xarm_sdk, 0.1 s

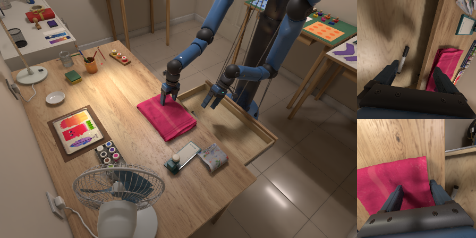R 672 -4 769, 15 0 -99, -99 -1 -15, 70. L 520 174 794, 58 1 -82, 82 1 58, 90. Base. Camera 1182 718 1656, -41 -50 -76, -81 59 5
right.set_servo_cartesian([672.1, -3.5, 769.2, -171.2, 0.1, -89.5])
right.set_gripper_position(635)
left.set_servo_cartesian([519.6, 173.6, 793.7, 144.9, -0.2, 90.9])
left.set_gripper_position(816)
base.move(0.0, 0.0, 0.0)

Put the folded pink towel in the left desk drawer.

right.set_servo_cartesian([675.2, -4.3, 768.8, -170.6, 0.3, -89.5])
right.set_gripper_position(599)
left.set_servo_cartesian([519.9, 173.6, 793.6, 144.9, -0.2, 90.9])
base.move(-0.2, -0.2, 0.0)
